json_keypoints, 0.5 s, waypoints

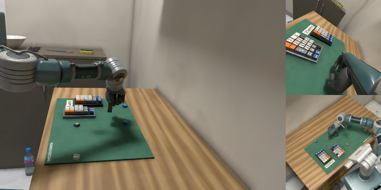R 588 -70 50, -1 -3 -100, 4 100 -3, 9, tips 18 30 107, 18 64 108, 6 43 74, -10 40 66, -21 39 60. Base. Camera 634 -1065 463, 8 95 -32, 99 -5 9
{"arm": {"points": [589.4, -66.6, 169.5, 587.5, -84.6, 50.0, 588.7, -56.0, 49.1], "thumb": [17.5, 30.0, 106.9], "index": [17.8, 64.1, 108.2], "middle": [5.8, 43.2, 74.1], "ring": [-10.0, 39.9, 65.9], "little": [-21.5, 39.0, 59.9]}, "base": [0.0, 0.0, 0.000]}

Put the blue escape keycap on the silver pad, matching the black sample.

{"arm": {"points": [655.5, -93.2, 140.7, 652.0, -106.5, 20.7, 657.0, -78.4, 20.8], "thumb": [17.5, 30.2, 106.9], "index": [17.4, 63.7, 108.3], "middle": [5.7, 43.3, 74.3], "ring": [-10.0, 39.9, 66.0], "little": [-20.7, 38.9, 59.1]}, "base": [0.0, 0.1, 0.000]}
